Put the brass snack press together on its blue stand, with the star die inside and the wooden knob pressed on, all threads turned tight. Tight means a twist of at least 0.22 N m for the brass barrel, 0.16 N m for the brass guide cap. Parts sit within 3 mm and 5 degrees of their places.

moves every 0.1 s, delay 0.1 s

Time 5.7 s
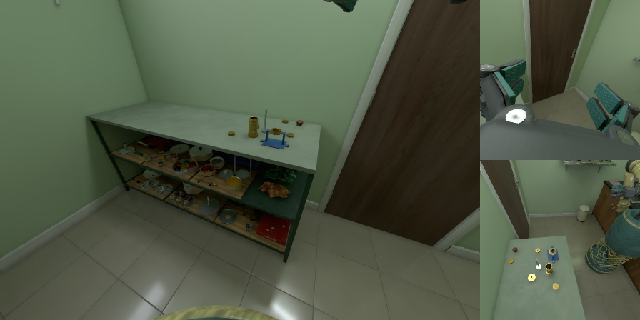C533 R552481322585521549548510413112e589460210 E545533

hold
B502500503
B509500511
B518500522
R501501503 B526501534
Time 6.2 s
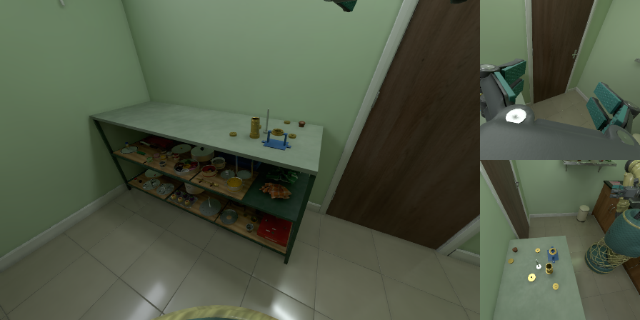C533 R552480321585521549548510413112e589460209 E545533

B534501544
B541502552
R500501502 B548503561
B554503568
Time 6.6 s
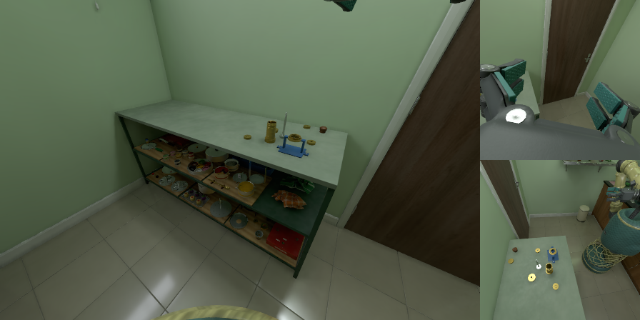C533 R552480322585521549548510413112e587460206 E545533

B558504572
B561504577
B562505578
B563505579
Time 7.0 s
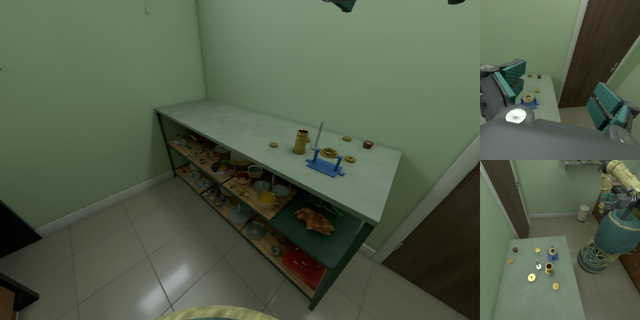C533 R552481322585521549548510413112e586460205 E545533

B563505578
B560504574
B556504570
B551504565
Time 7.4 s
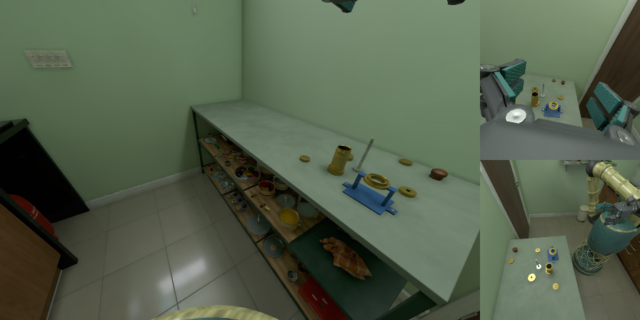C533 R552481322585521549548510413112e586460205 E545533

B546503557
B540502547
B532502539
R499499498 B523501530
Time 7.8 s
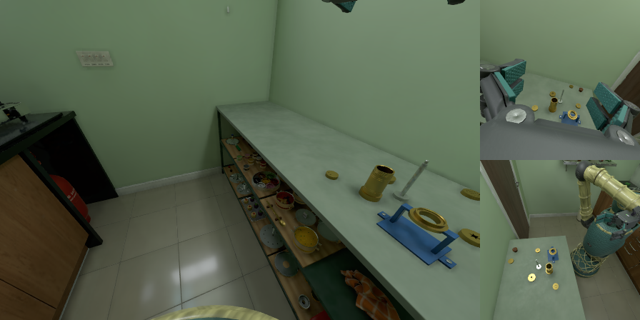C533 R552481322585521548548510413112e587460207 E545533

B515501518
hold
R500499498
hold
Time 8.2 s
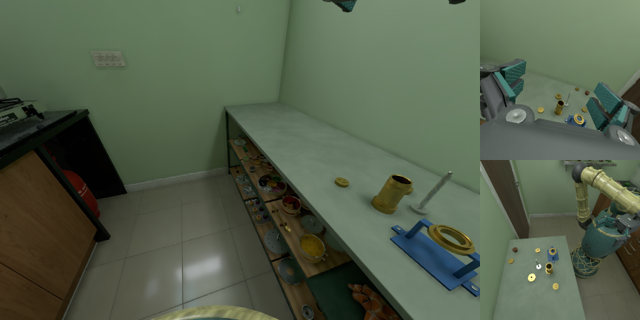C533 R552481322585521548548510413112e589460210 E545533

hold
hold
hold
hold
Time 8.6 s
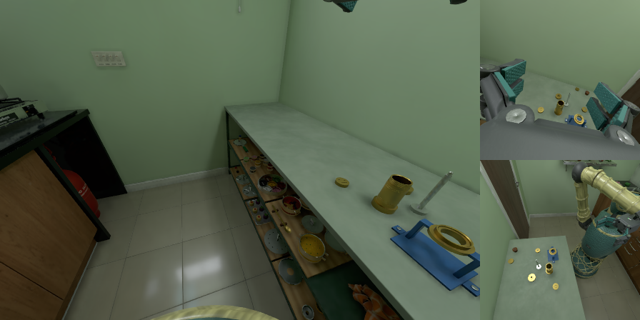C533 R552481322585521549548510413112e589460210 E545533

hold
hold
E493499
E472498
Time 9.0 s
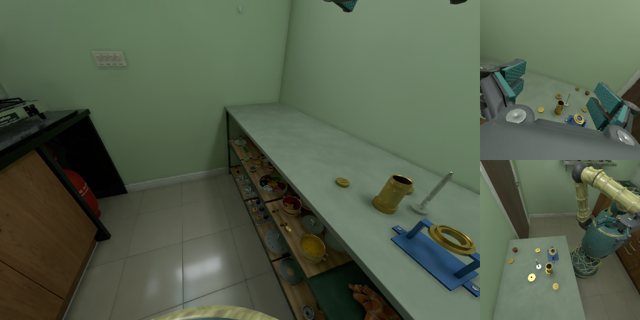C533 R552481322585521549548510413112e589460210 E545533

E441496
E407493
E379491
E360489
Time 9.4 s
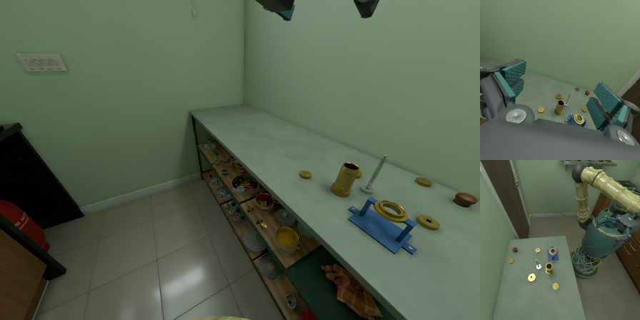C532 R526481332569521569569510428112e591461233 E530532

E354489
E362489
E382491
E413493
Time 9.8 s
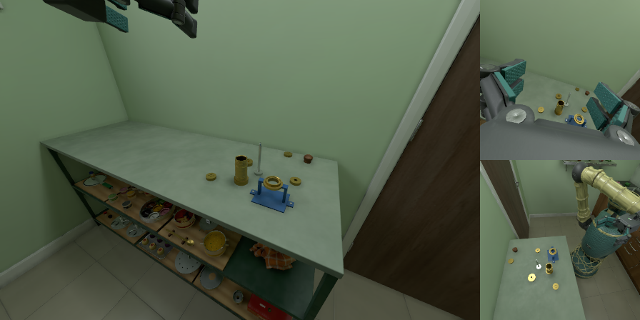C529 R462482327518521596597510480112e571462283 E495529

E449496
hold
hold
hold
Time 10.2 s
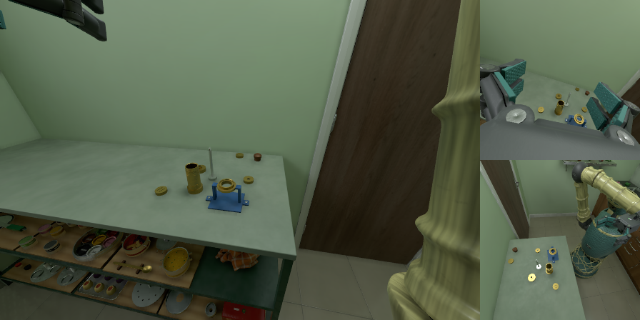C528 R440483315495521598599510503112e556462298 E482528

hold
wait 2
R503502504
R508505508
R516510516499500500500
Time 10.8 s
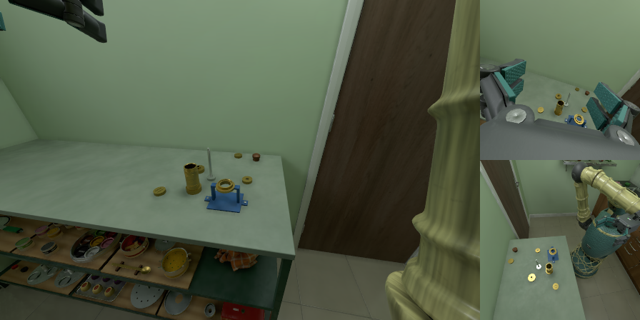C528 R440483316495521598599510503112e557462298 E481528

R523514522497499500500
R530519528494498499500
R534524530492498498500
R536526530491498498500
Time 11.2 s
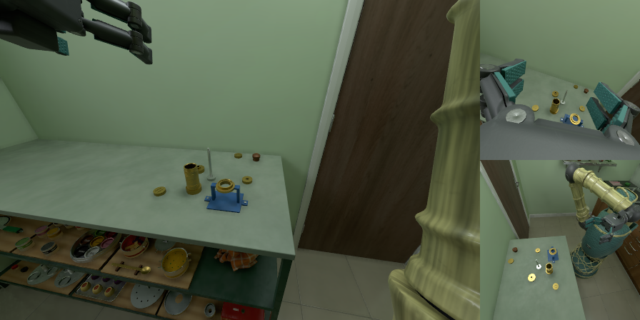C528 R451490326493527596599509505112e567466306 E481528

R535527528491497498500e542526530
R535528527490497498500
R535530528490497498500
R534530527490498498500
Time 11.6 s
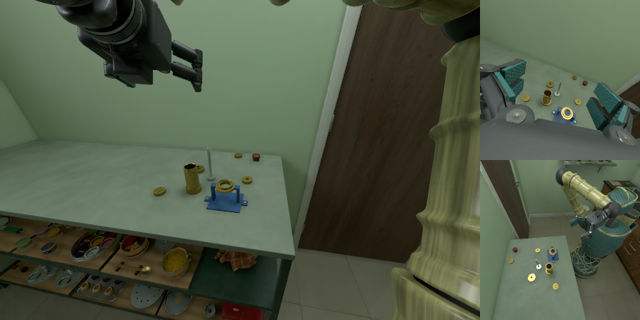C528 R466502339490540591599507508112e585477318 E481528

R533530526490498498500
R532532526490497498500
R532533526490497498460e538537518
R531534525490497497460e535538516
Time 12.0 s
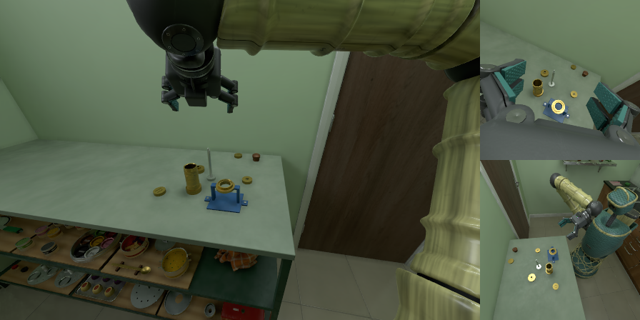C528 R481516350487553584599506512112e603491326 E481528

R529536525490497497460
R528536525491497497469
R526537525491497497500
R524538525490497497500
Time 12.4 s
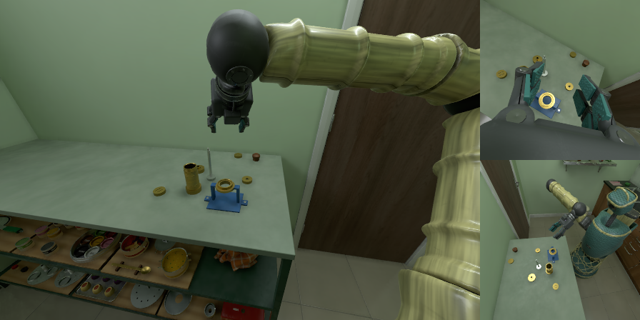C528 R493531362486564575599503516066e618507332 E481528

R523540525490497498500
R522540525491497498500e522536507
R519541524491497497500
R516543525491497497500
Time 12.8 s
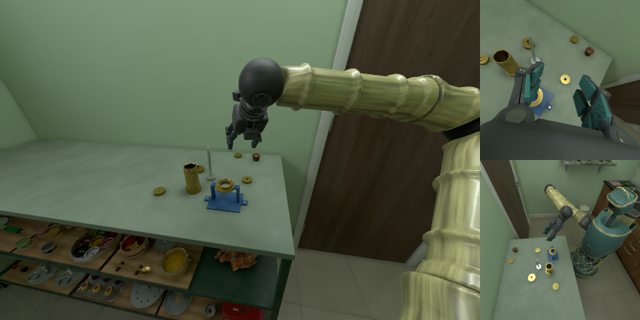C528 R503549373485575564598502520066e629522335 E481528

R514544525491496497500
R511545524491496497500
R508545524491497497500
R504545523492497497500e500521511
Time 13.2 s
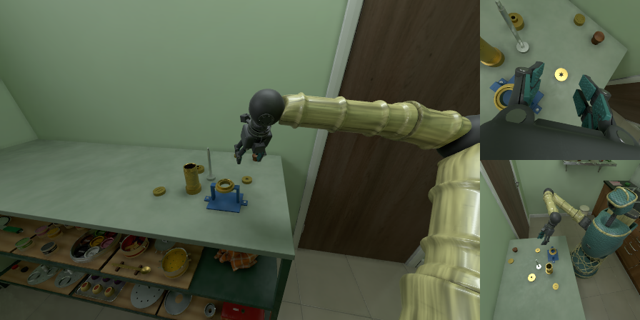C528 R508568384486584553597501525066e635534337 E481528

R501543522493498498500e498519512
R500536518496499498500e497514510
R498528513498499499500
R498515507
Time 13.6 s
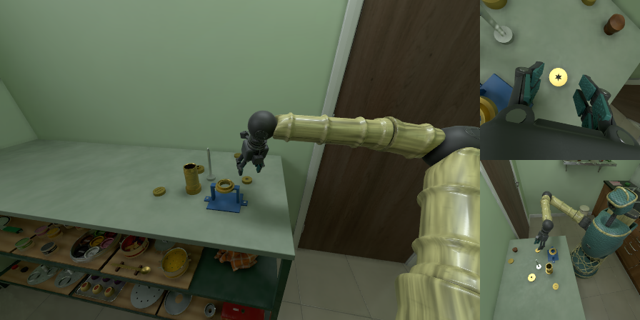C528 R509586392487589544596500528066e634542341 E481528

R499506503
hold
hold
hold
R499500500
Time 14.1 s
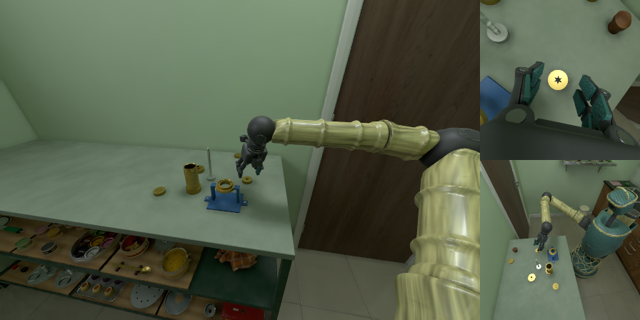C528 R509588394487589544596500528066e634543343 E481528

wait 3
R499504503
R498510507
R497516510
R496519510
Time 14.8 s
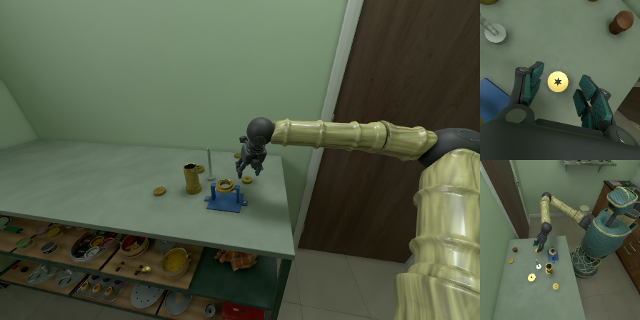C528 R508591396487589544596500528066e633544343 E481528

R497516508
R498510505
R499504502
hold
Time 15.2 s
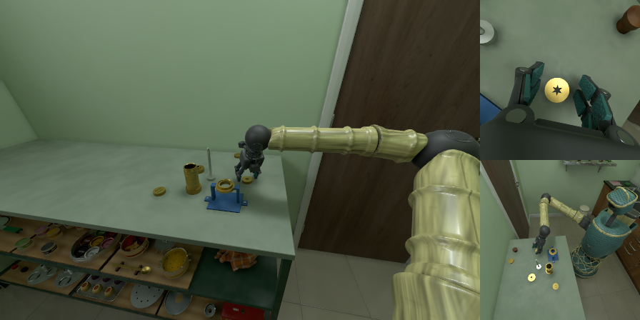C528 R507597399487589544596500528066e631545345 E481528

hold
R500500500500500500469
hold
hold
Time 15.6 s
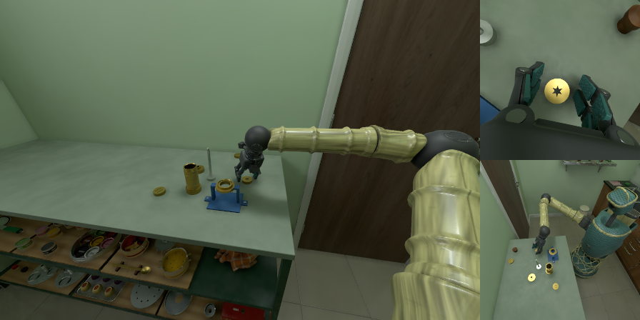C528 R507598399487589544596500528060e631546345 E481528

hold
hold
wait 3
R499494499
R499487499
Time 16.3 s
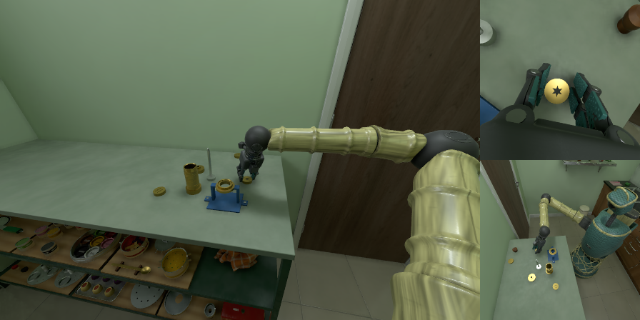C528 R507597399487589544596500528045e631546345 E481528

R498476498500499500500
R497467495500498500500
R493459488500496500500
R487457481500494500500e495484497
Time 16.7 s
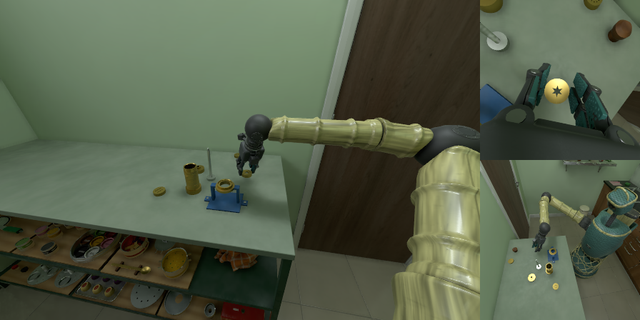C528 R506586398486589544595500530045e631542344 E481528

R482460474500494499500e491483500
R479465469500494499500
R476473464500493500500
R474480460500493500500
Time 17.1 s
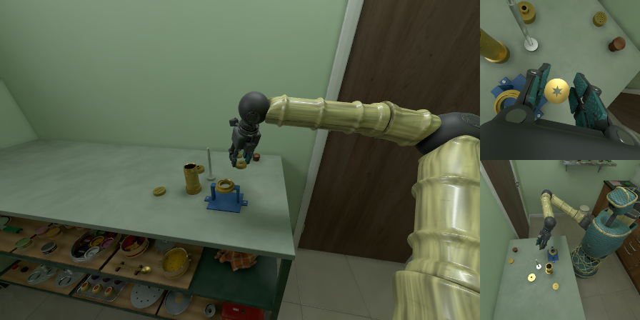C528 R499570386482589543592499539045e628534343 E481528

R474489460499494500500
R475498462499494500500
R480508470499495501500
R487515480
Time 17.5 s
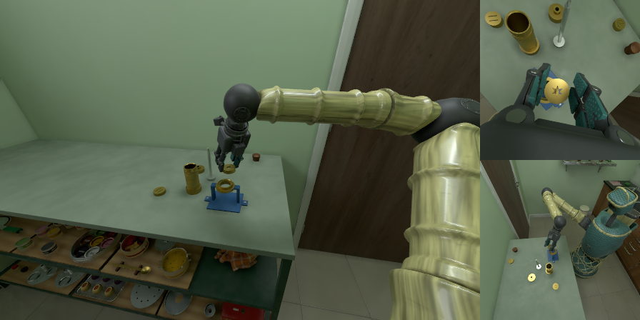C528 R488566369479589541588499547045e621526344 E481528

R494513491499498500500
R497507497500499500500e498505504
R499502499
hold
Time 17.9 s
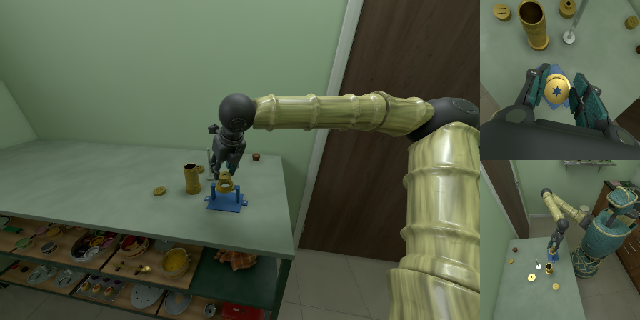C528 R486571366477589540587500549045e619526346 E481528

hold
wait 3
R500505501
R500510502
R500511502
